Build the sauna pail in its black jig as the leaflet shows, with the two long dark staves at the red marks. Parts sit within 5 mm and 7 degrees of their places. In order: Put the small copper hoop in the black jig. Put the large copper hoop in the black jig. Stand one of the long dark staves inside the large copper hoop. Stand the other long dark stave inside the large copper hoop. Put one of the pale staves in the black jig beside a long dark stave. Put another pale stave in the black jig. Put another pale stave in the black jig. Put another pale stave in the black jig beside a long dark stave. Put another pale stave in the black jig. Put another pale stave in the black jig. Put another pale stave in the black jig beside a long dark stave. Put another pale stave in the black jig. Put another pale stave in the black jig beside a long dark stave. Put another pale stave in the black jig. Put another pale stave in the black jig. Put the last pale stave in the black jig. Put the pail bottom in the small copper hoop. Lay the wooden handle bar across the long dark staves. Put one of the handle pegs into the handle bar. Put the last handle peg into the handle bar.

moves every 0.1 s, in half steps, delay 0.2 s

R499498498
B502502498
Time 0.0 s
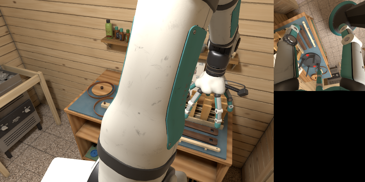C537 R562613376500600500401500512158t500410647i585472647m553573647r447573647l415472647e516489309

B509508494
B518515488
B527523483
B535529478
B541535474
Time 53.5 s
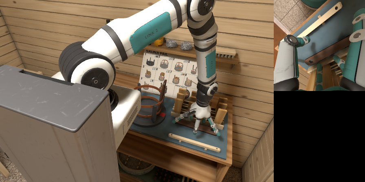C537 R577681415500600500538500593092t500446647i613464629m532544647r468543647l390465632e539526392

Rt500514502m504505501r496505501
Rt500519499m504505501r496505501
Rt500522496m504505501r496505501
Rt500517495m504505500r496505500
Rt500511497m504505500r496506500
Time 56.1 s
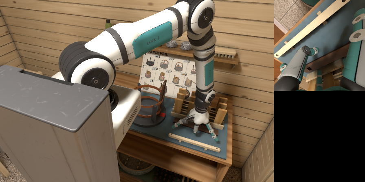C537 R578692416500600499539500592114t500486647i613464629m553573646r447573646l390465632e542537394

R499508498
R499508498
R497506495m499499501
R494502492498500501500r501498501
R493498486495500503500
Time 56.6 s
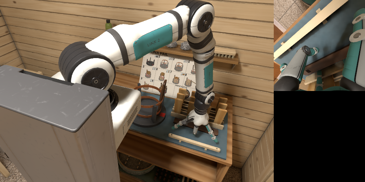C537 R578695416500600500539500592115t500486647i613464629m553573646r447574646l390465632e542539395

R494496480492498503500r501499501
R493494478492498503500
R491494480492498503500
R494494485
R495494489496500501500
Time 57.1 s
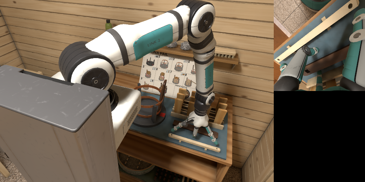C537 R576694411498600494537507593113t500486647i613464629m553573647r447573647l390465632e543538394

R498488497
R499482503
R501474504
R501470504
R499478503
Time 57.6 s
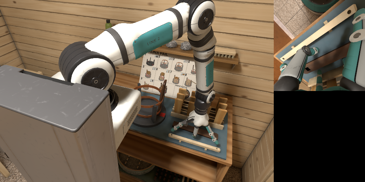C537 R576691410497600492537509592113t500486647i613464629m552572647r448573647l390465632e542535394

hold
R499498498
hold
Rt500490500m500500499r499500499
Rt500490498m493490503r507490503
Rt500490498m489485505r511484505
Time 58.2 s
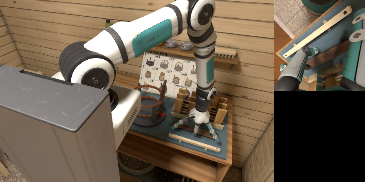C537 R576688411497600492537509592113t500486647i613464629m552572647r448573647l390465632e541533394

Rt500485500m489485505r511485505
Rt500485501m489484503r511484503
Rt500488501m489484502r511484502
Rm491487501r510487501
Rm492490499r508490499
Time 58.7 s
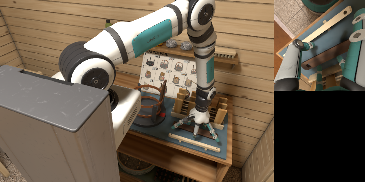C537 R576688411497600492537509592096t500464646i613464629m539553652r461554652l390465632e541533394

Rm495493499r505493499
Rm496495498r504494498
Rm496495498r504495498
Rm497495498r503495498
Rm497495498r503495498
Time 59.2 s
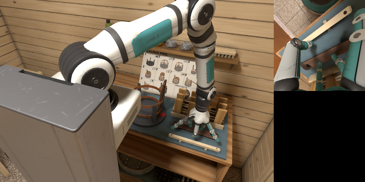C537 R576688411497600492537509592075t500461647i613464629m529540651r471539651l390465632e541533394

Rt500501500m495493496r505493496l498499498
R502500506503500501500
R505500518504500499500
R509500528508500497500l496499496
R511502534509502496500
R511508531509502496500
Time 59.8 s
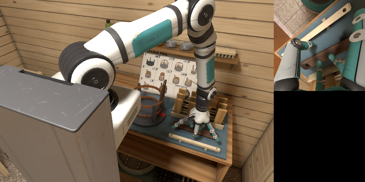C537 R577689413497600493537507593060t500462647i613464629m522531646r478531646l391465632e541534394

R510514525508502497500l498499498
R505520514
R501522504
R497522499l496499496
R499516498
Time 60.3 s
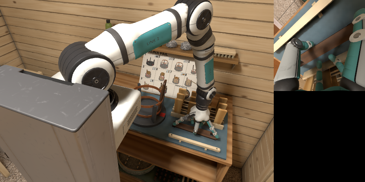C537 R580692420500600500539500592060t500462647i613464629m522531646r478530646l390465632e541538396

R498508497
Rl496498496
hold
hold
Rt500503500m498498500r502498500l499500499
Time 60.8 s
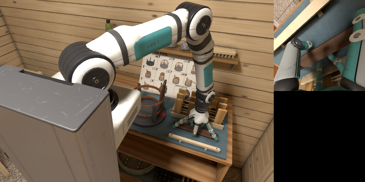C537 R580696420500600500539500592060t500462647i613464629m522531646r478530646l389464631e542541396

Rt500507500m496495500r504495500
Rt500510500m495492500r506493500
Rt500505500m497496500r503496500
Rt500505498i499500501m498496499r502496499l500500499
Rt500510495i497501503m495493496r505492496l502500502
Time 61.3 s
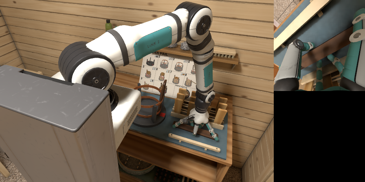C537 R580696420500600500539500592049t500468647i613464629m519526646r481527646l389464631e542541396

Rt500516492i494502505m492489494r508488494l505501504
Ri494502505l506502505
Rt500514494i494502505l506502505
Ri494502505m496489496r504489496l506502505
Ri494502504m497489496
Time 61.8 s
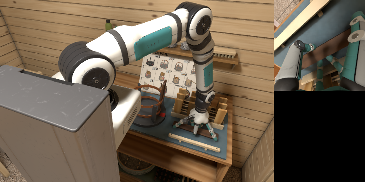C537 R580696420500600500539500592040t500472645i608465633m515524645r485524645l394465635e542541396

Ri494502504r503489496
Ri494502504
R499490498i493502504
R497474495i493502504m497489496
R491450487i493502504m498489496r502489495
